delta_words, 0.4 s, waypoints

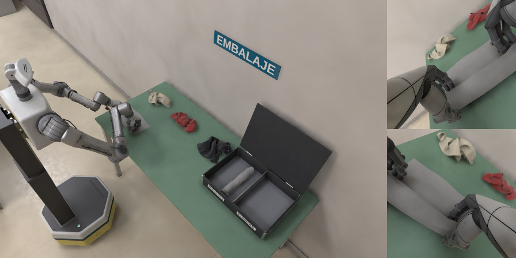R -422 1571 1410, -28 93 -23, 72 36 59, 32, tips 14 22 135, 24 71 136, 6 71 135, -12 68 131. L -547 1571 1556, -3 100 -2, -77 -4 -63, 55, tips 13 -15 134, 25 -86 136, 7 -87 136, -12 -87 132. Base. Camera 1603, 2 75 67, 100 -2 0

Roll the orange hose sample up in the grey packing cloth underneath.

R right 4 up 2 away 3 tipnear 6 tipleft 7 close 15t503528493i499487496m500493498r500497499 L right 1 down 2 away 1 tipaway 6 tipright 7 open 1t500500500i500500500m500500500r500500500 B500500500
